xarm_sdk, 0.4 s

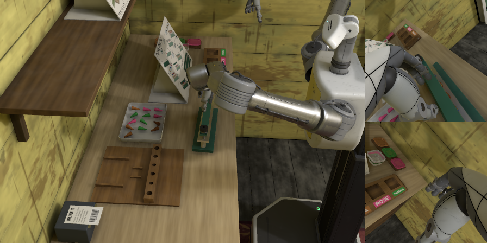R 347 -609 332, 0 0 -100, 42 -91 0, 104, tips 9 -10 133, 25 112 135, 7 113 135, -11 113 131. L 528 -57 170, 0 -1 -100, 14 99 -1, 47, tips 13 -19 134, 26 -82 136, 7 -82 135, -11 -43 71. Base. Camera 447 1370 1189, 10 -78 -61, -99 -12 0
right.set_servo_cartesian([346.7, -609.5, 331.7, -180.0, -0.2, 24.9])
right.set_gripper_position(850)
right.move_thumb(8.8, -9.9, 133.1)
right.move_index(24.9, 112.2, 134.9)
right.move_middle(6.5, 112.7, 135.3)
right.move_ring(-11.4, 113.1, 131.3)
left.set_servo_cartesian([528.0, -56.9, 169.8, -179.6, 0.2, 172.2])
left.set_gripper_position(384)
left.move_thumb(13.4, -19.1, 133.7)
left.move_index(25.9, -82.4, 135.8)
left.move_middle(6.8, -81.8, 135.5)
left.move_ring(-11.1, -43.4, 71.0)
base.move(0.0, 0.0, 0.0)

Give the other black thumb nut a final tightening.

right.set_servo_cartesian([346.6, -609.6, 331.7, -180.0, -0.1, 24.9])
left.set_servo_cartesian([528.4, 20.2, 159.8, -180.1, 0.1, 184.9])
left.set_gripper_position(383)
left.move_thumb(13.7, -19.1, 133.7)
left.move_index(26.0, -82.5, 135.7)
left.move_middle(6.6, -81.5, 134.9)
left.move_ring(-11.0, -43.4, 70.8)
base.move(0.1, 0.0, 0.0)
